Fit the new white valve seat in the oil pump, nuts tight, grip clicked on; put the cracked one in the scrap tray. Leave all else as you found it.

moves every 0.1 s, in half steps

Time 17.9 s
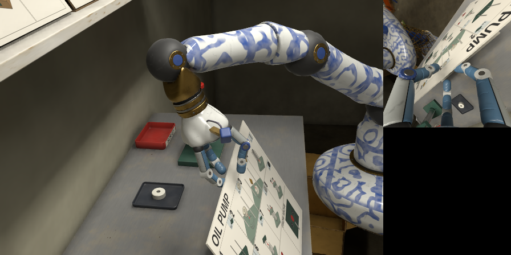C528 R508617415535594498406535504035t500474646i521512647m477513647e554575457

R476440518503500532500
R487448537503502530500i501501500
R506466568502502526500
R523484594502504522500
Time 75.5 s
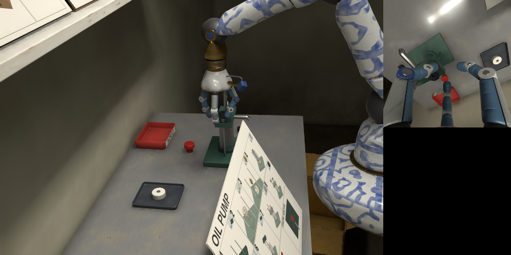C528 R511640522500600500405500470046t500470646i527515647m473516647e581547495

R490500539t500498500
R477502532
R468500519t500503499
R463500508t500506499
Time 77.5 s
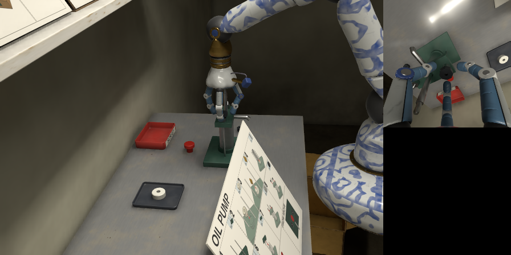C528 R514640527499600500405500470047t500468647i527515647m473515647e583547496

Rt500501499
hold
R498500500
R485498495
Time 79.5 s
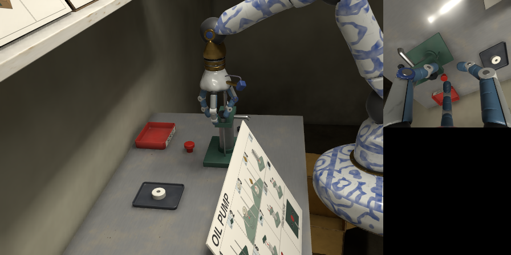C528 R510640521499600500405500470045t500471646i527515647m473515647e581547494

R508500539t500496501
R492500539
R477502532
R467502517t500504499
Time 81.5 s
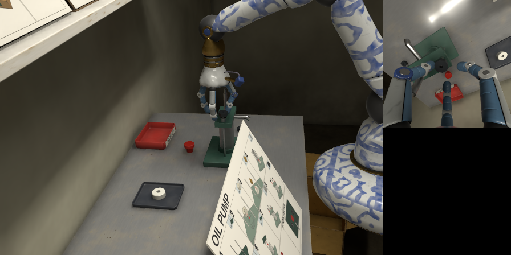C528 R508640528500600500405500470049t500464648i527515647m473515647e579549496

R464500505t500505498
R463500491t500507498
R468500477t500507498
R479500468t500506499
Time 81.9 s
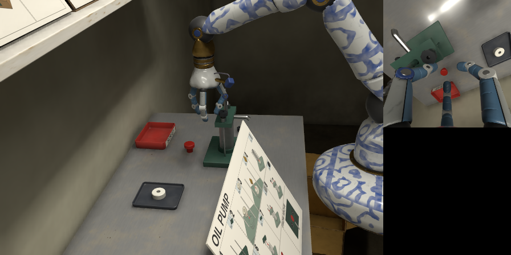C528 R502640526500600500405500470045t500471646i527515647m473515647e574551497

R493500467
R507498469t500499501
R517500472t500497501
R529500483
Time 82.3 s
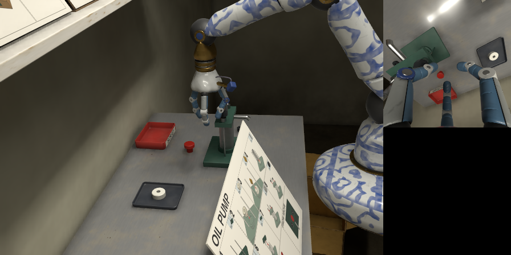C528 R504640520500600500405500470045t500470647i527515647m473515647e575550494

R534498495
R533498509
R530500519
R519500530
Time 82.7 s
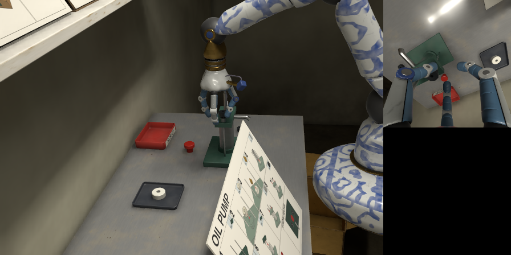C528 R510640521500600500405500470046t500468647i527515647m473515647e581547494

R510500537t500499500
R513502529
R522500518t500502499
R519498508
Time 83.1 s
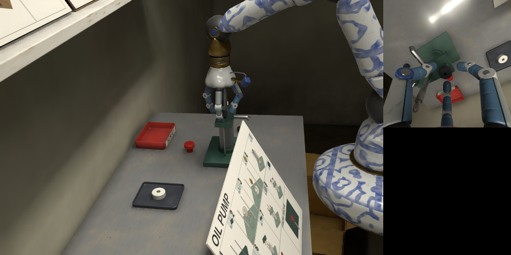C528 R514640527500600500405500470046t500468647i527515647m473515647e582547496

hold
hold
R500502500t500502500i497499500m503498500
Rt500508500i492496500m508496500
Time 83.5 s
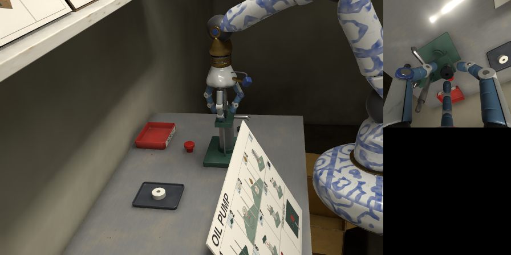C528 R514640527500600500405500470044t500470646i526515647m474515647e583546496

Rt500511500i489494500m511494500
Rt500511500i489494500m511494500
Rt500502500i497498499m503498499
Rt500505498i492495496m508495496
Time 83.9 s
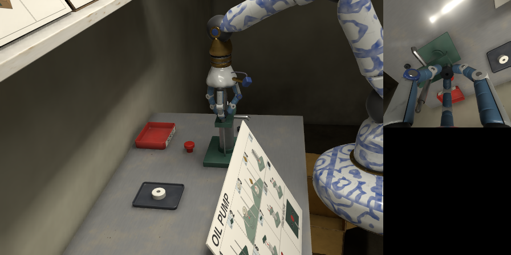C528 R514640527500600500405500470025t500479647i517510647m483510647e583546496

Rt500509496i487493493m513492493
R500500500t500512495i485491492m515491492
Ri487492493m514492493
hold
hold
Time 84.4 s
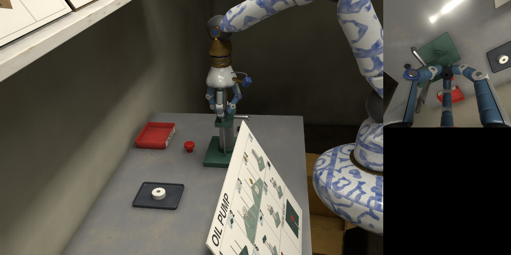C528 R514640527500600500405500470021t500480646i515509646m484509646e583546496

R500494500
R500490500
hold
hold
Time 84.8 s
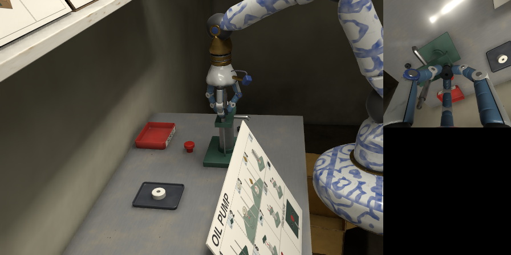C528 R514639527500600500405500470021t500480646i515509646m484509646e583546496

hold
R500478500
R500458496500498500500
R498464484500490500500
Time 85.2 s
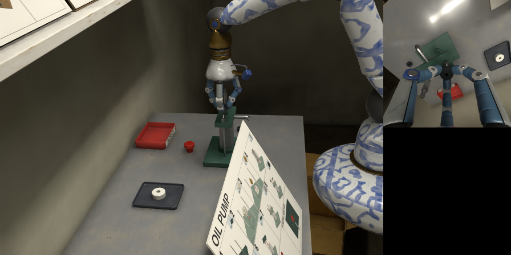C528 R514633526500600500405500468021t500480646i515509646m484509646e585545495

R495488470500480498500
R492514459500472500500
R492532455500466500500t500511495i488491493m513492493
R493540450500464500500
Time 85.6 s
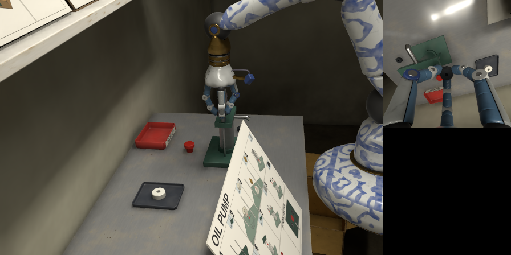C528 R512637518500600500414500449021t500480646i516509646m484509646e585545494

R491542449500464500500
R491546449498466500500
R491552451498466500500
R491568453500468500500
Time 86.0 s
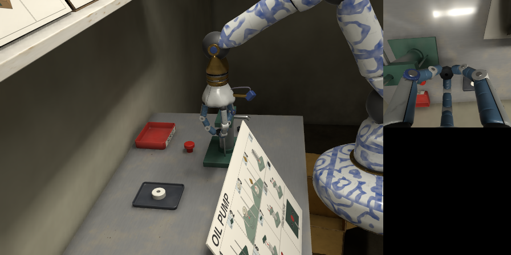C528 R510648507500600500430500429021t500480646i516509646m484509646e581547492

R494582456500470500500
R495594470500478500500
R498600484500488502500e451530497
R499598494
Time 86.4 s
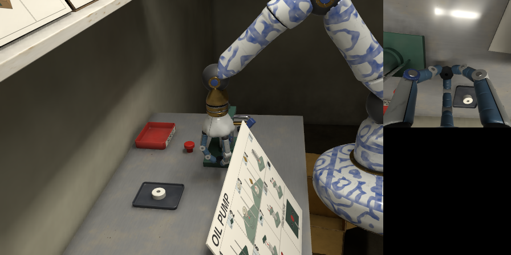C528 R509668501501600500440500420021t500480646i516509646m484509646e572552492

R500590498
R500566502
R500542502
R500518500t500512495i489491494m512492494
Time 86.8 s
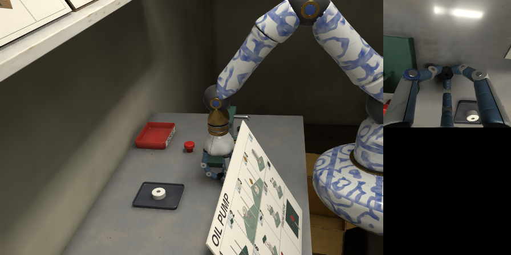C528 R510681501500600500440500420021t500480646i516509646m484509646e564558493

R500508500t500509496i491493495m509494495
R500502500t500503499i497498499m503498499
R500502500t500499500i500501500m499500500
Rt500498500i501501500m499501500
